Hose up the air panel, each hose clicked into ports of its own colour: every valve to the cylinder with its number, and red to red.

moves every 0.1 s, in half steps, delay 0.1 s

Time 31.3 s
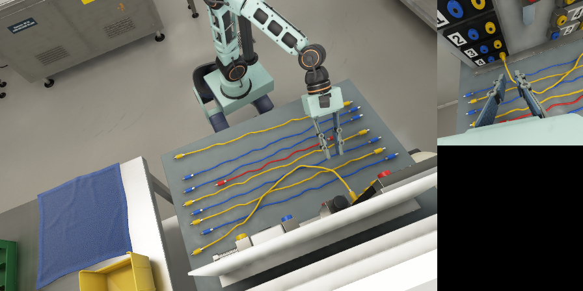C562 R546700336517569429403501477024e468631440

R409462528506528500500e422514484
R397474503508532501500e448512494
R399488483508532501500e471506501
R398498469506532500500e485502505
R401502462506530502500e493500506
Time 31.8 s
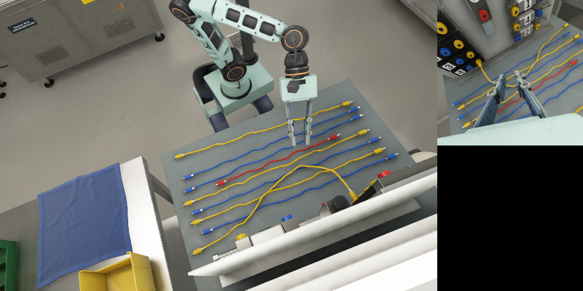C562 R521692340499573431400501502024e447634435

R400502459506530502500e498500504
R400502459506530500500e505500504
R402504460504530500500e509498504
R402504460504530500500e516494502
R406504460504528500500e527492498
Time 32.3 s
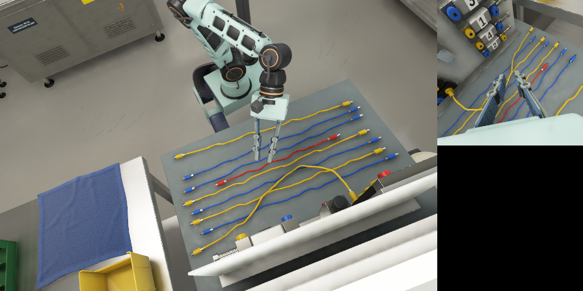C562 R494693329481576438405500530024e447635436

R409508454505528498500e540492492
R413510449505528498500e528500473
R418512447503528499500e498512445
R424516443503526499500
R427522436503528497500
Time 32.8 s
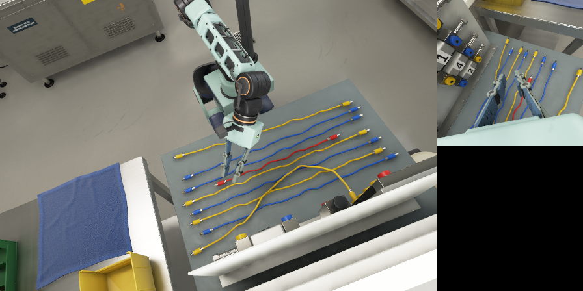C562 R469695316467580449416500554024e451635430

R432528429503528497500
R438534423503528497500
R447536418503528497500
R453540414503526499500
R459542416503524499500
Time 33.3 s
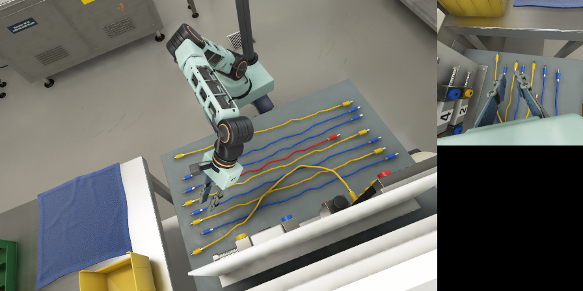C562 R451702296458583464434500575024e444648401

R463540422501522498500
R467540426501520498500
R475538438498518499500
R484538450497514501500e532570444
R487532462497510501500
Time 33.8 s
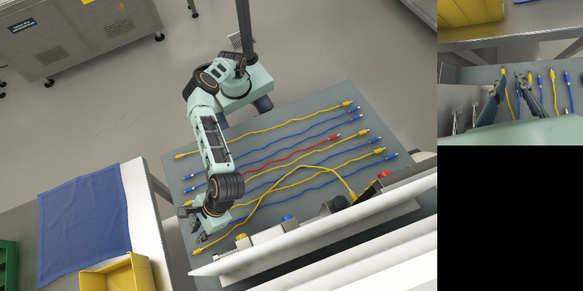C562 R441713275454585475451499587024e452670376

R493528474
R497514486497502501500
hold
hold
R500498500500500500500
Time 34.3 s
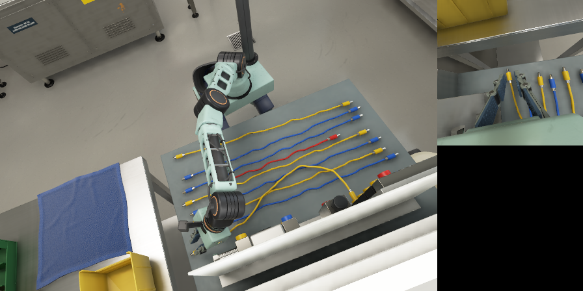C562 R439719269453585477456499590024e457680369

hold
R499502497499500502500
R500508496497498507500
R500514496492498514500e474486511
R499518493490496520500e471486514
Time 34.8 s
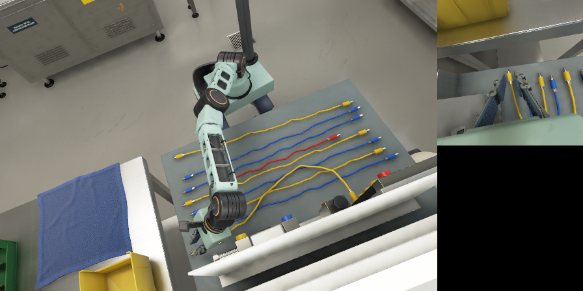C562 R439720269451584476455499589024e457679370

R499520491488494523500e477486514
R500526494486494523500e479488509
R500530496488496519500e481498505
R501530498492498514500e486508498
R503526499494498509500
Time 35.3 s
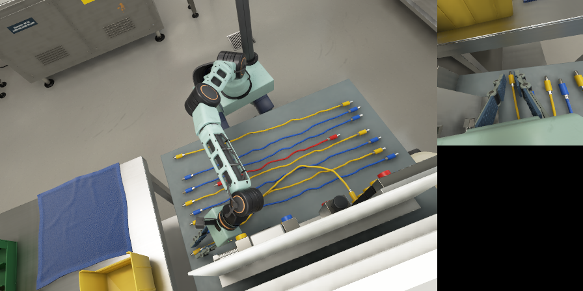C562 R439726267436569465452500588024e450676373

R500520500498500506500
R500512500498500504500
hold
hold
R498500499501500498475
